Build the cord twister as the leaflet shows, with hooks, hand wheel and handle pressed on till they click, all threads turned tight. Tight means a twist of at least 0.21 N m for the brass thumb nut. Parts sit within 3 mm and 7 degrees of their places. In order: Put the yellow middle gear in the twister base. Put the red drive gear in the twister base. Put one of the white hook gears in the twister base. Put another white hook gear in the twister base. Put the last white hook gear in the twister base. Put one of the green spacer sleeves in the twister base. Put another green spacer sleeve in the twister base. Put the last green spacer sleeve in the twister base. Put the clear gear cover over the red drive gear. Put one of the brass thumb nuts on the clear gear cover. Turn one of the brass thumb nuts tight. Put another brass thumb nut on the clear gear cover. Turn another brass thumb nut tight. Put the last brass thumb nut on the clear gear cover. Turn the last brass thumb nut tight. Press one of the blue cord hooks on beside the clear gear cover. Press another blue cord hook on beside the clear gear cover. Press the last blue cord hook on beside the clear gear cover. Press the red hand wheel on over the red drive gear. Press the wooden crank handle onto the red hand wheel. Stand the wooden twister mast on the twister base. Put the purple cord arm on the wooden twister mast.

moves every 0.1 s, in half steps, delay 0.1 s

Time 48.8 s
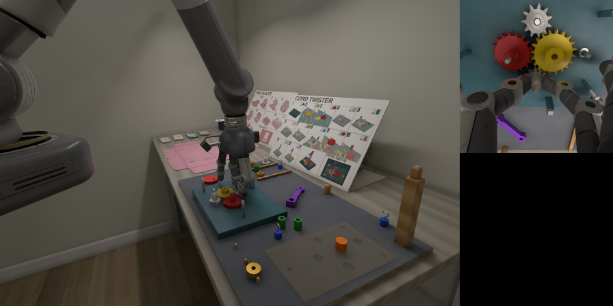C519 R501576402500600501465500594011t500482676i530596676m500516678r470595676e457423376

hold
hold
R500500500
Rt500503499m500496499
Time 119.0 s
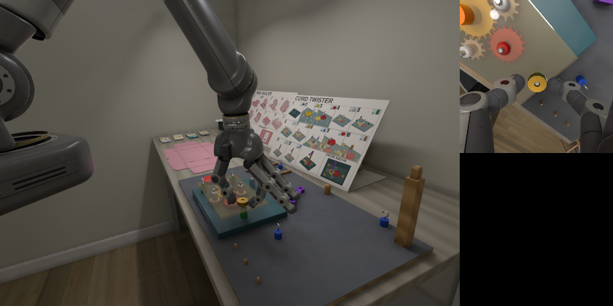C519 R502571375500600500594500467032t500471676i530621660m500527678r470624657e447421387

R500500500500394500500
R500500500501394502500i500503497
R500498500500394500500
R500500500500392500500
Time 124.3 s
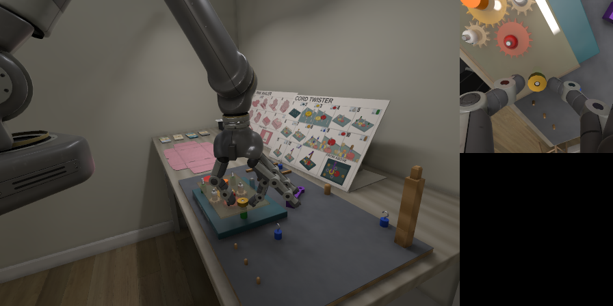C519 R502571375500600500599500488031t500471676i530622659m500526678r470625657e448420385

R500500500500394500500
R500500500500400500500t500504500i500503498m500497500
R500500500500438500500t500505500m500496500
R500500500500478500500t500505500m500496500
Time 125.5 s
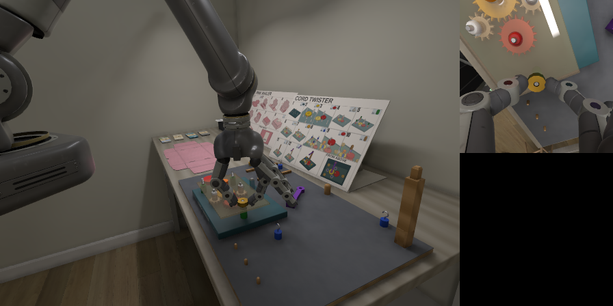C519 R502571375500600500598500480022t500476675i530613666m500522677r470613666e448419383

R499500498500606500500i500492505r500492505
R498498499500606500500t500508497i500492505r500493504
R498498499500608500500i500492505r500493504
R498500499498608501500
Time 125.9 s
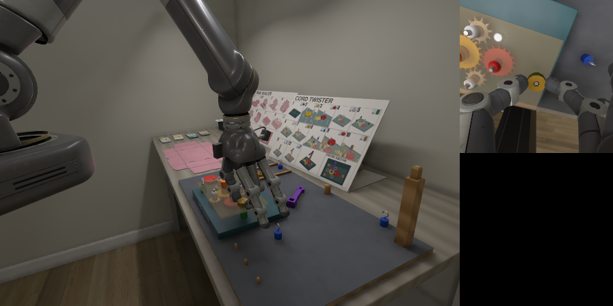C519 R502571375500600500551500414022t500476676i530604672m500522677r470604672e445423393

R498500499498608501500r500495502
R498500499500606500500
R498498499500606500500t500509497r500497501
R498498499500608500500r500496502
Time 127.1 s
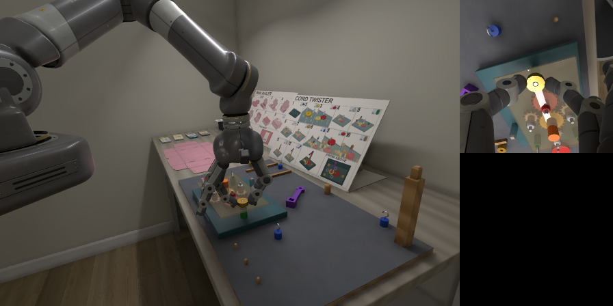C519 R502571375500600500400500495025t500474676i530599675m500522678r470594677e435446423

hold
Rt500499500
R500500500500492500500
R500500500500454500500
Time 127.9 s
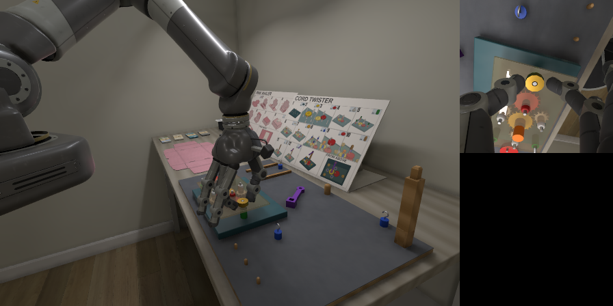C519 R501572375500600499425500434029t500472676i530599675m500525678r470595677e437439417

R502498499500392500500
R502498499500392500500i500506497m500501500r500506496
R498500501500392500500i500514491r500517490
R500500500500392500500i500518488m500501500r500519489
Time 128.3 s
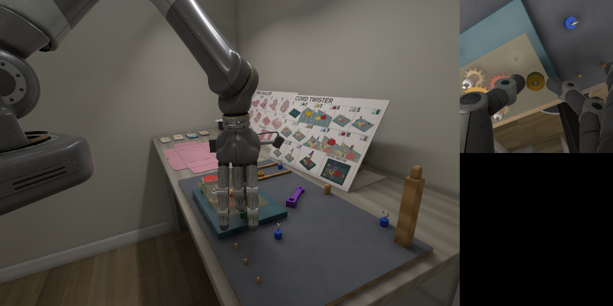C519 R502571375500600499498499400030t500472676i530603673m500525678r470599674e441429405

R500498500500392500500i500516488m500501500r500519487
R500498500500394500500i500511491r500513490
R500500500500394500500r500509493
R500500500501392502500i500505496r500505496
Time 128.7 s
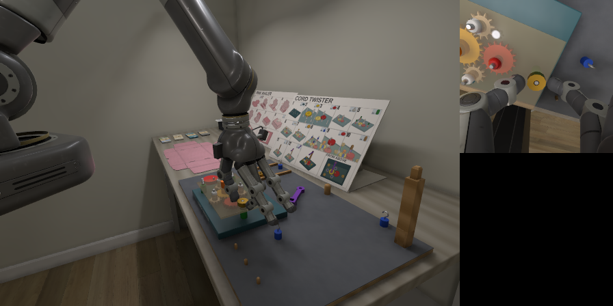C519 R502571375501600500573499431031t500472676i530619662m500526678r470620660e445423393

R500500500501392502500r500502498
R500500500500392500500i500505496
R500500500500394500500i500504496r500503497
R500500500500394500500r500503497
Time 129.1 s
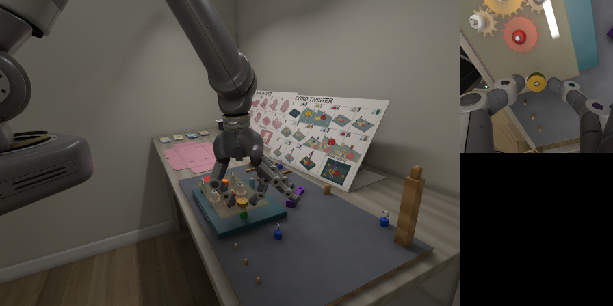C519 R502571375500600500600500508031t500472676i530623659m500526678r470620661e448419382

R501498502500400500500t500505500m500496500r500505496e509494468
R498500501500438500500
R500500500500480500500m500496500
Rt500503499i500499501m500496499r500502498
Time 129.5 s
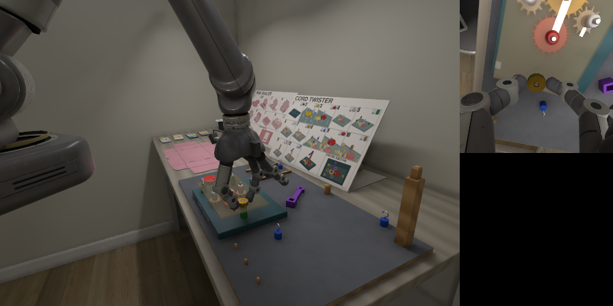C519 R502571375500600500578499563025t500475676i530625657m500524678r470622659e450417375

R500500500500510500500t500506498i500494505m500491497r500499501
R500500500500548500500t500509497i500493506m500486495r500494505
R499500498500588500500t500509497i500492506r500492507
R499500498500606500500t500509497i500492506m500486495r500491507
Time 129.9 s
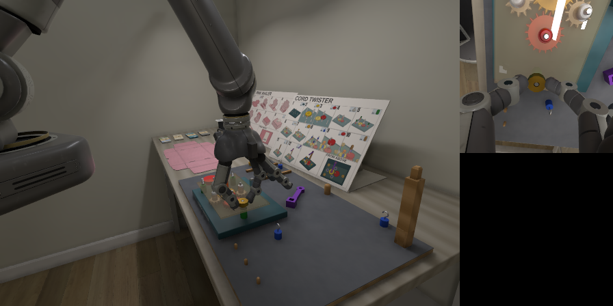C519 R502571375500600500591500541022t500476676i530619661m500522677r470619662e450418376

R499500498500610500500i500492506r500492506
R499498498500608500500t500509497i500492505r500495504
R499498498500608500500i500492505r500497502
R499500498500608500500i500492505
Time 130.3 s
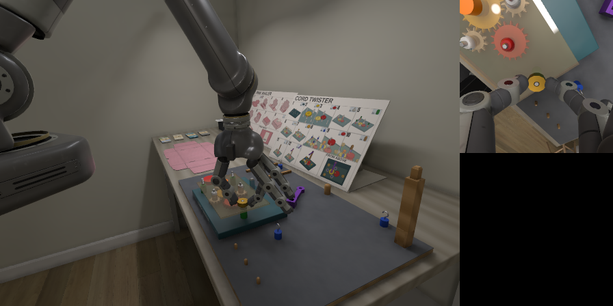C519 R502571375500600500592500460022t500477676i530609668m500522677r470609669e447420386

R498500499500606500500i500492505e483522555
R498498499500608500500i500492505r500499501
R498500499500608500500i500492504
R497500497500608500500
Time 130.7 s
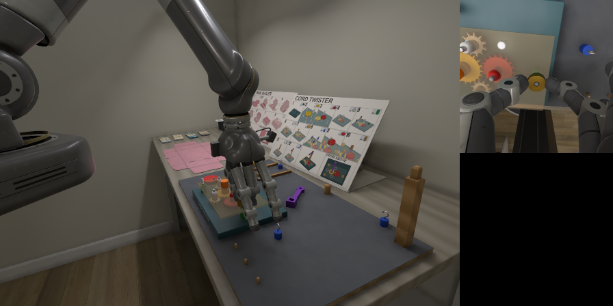C519 R502571375500600500532500405022t500477676i530600674m500522677r470608670e444425397

R497498497500608500500
R496500499500608500500i500498501r500501499
R496500499498606501500
R496498499501606502500
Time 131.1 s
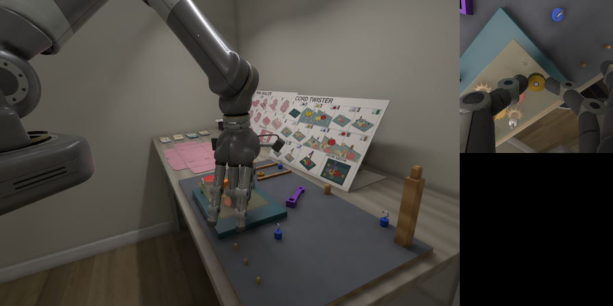C519 R502572375501600500452500413022t500476676i530596676m500521677r470605672e440432409

R496500499500608500500
R496500499500608500500
R496498501500600500500t500507498m500490497r500504498
R496500501501562502500t500503499m500497499r500502499
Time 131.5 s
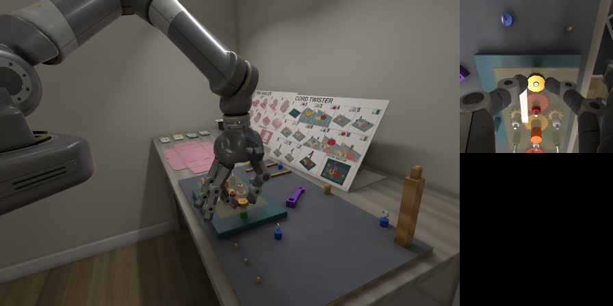C519 R502571375500600500403500476022t500476676i530595676m500521677r470603674e436443420

R496500501501522502500t500499500m500501500r500500499
Rt500498500m500502500r500498501
R498500499500500500500t500497500m500503500
hold
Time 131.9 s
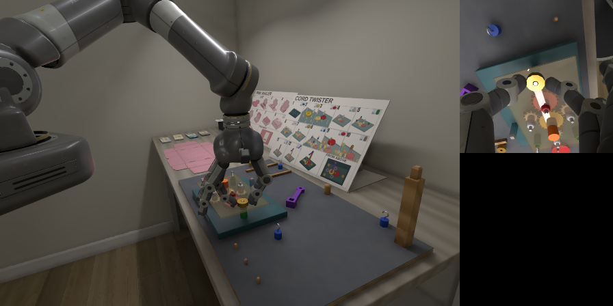C519 R501571375500600500400500495026t500473676i530595676m500523678r470603673e435447423

Ri500504498r500503499
R500500500500492500500
R500500500500456500500
R500500500500418500500i500507496r500504497
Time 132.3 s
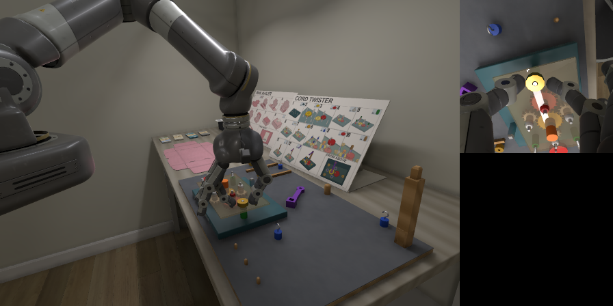C519 R501571375500600500401500488029t500472676i530598675m500525678r470605672e435447423

R499500498500400500500i500515491m500501500r500508495
R499498498500396500500i500516491r500507495
R500498500498398501500i500514491r500513490
R500500500500398500500i500510493m500501500r500510493
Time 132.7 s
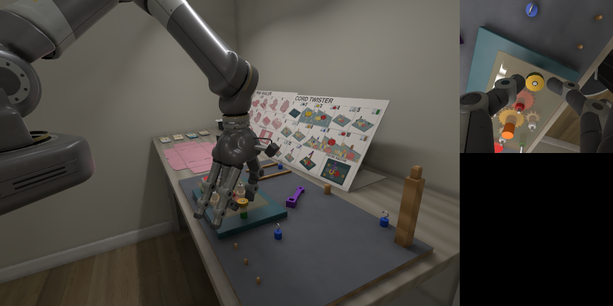C519 R501571375500600500436500423030t500472676i530614666m500526678r470608670e438437414

R500500500500398500500
R499498498500398500500i500505496
R500498500500398500500i500505496r500507494
R501500502500398500500i500505496r500507494
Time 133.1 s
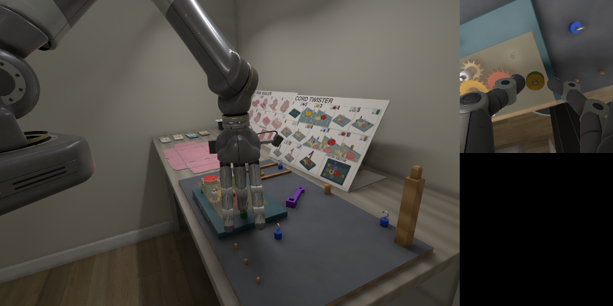C519 R501571375500600500510500401031t500472676i530620661m500526678r470618663e442428403

R502500499500400500500
R500500500500400500500r500503497
R500500500500398500500
R500500500500398500500i500501499r500501499
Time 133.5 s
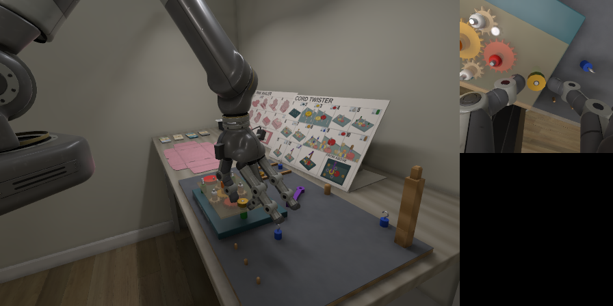C519 R502572375501600500577499437031t500472676i530624658m500526678r470624658e445422392

R500498500500398500500
R500498500500400500500
R500500500500400500500
R500500500500406500500t500505500m500497501
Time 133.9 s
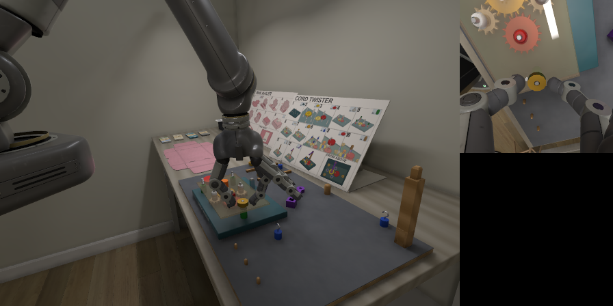C519 R502571375501600500599499510031t500472676i530625657m500526678r470625657e448419382

R500502500500442500500m500496501
R498504501501480502500m500495500
Rt500503499i500499501m500495498r500499501
R500502500500510500500t500506497i500495504m500490496r500495504
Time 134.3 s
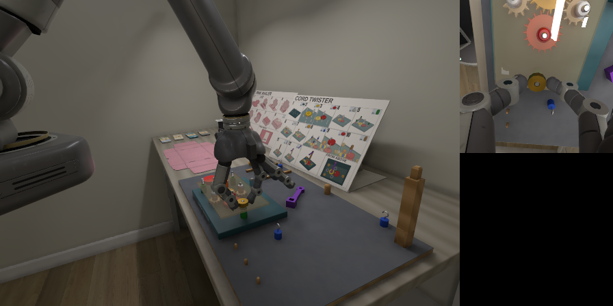C519 R502572375500600501589500546025t500475676i530625657m500524679r470625657e450418376

R500502500500544500500t500510496i500493506m500486494r500493506
R500502500500578500500i500493506m500486495r500493506e490510538
R500500500500592500500i500492506r500492506
R500500500500594500500i500492506r500492506
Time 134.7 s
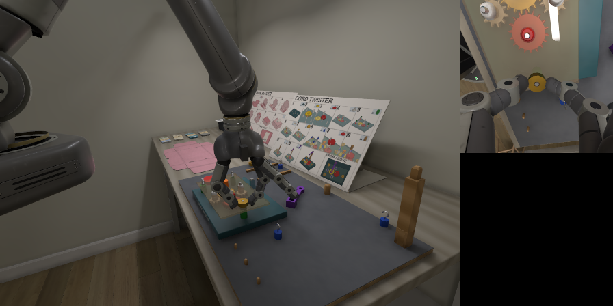C519 R502572375500600501600500507022t500477675i530618663m500522677r470618663e449419380

R499500498500596500500i500492506r500492506
R499500498500594500500i500492505r500492505
R499500498500594500500i500492505r500492505
R499500498500594500500
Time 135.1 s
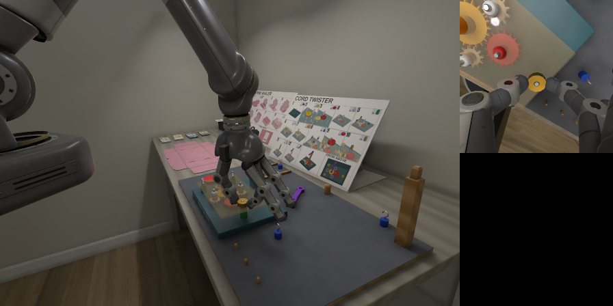C519 R502572375500600501579500439022t500477675i530608670m500522677r470608670e447422389

R499500498498592499500i500493504r500494503
R499500498498594501500
R498500499500594500500r500495502
R498500499500594500500i500497501r500495502
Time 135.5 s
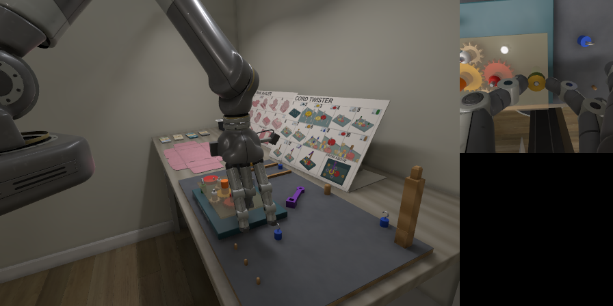C519 R502572375500600500518500402023t500476675i530601674m500522677r470601674e444426399

R499500498500594500500r500495502
R502500499499586498500i500498501r500496502
R502500499500552500500t500510497i500497501m500488496
R499500498500518500500
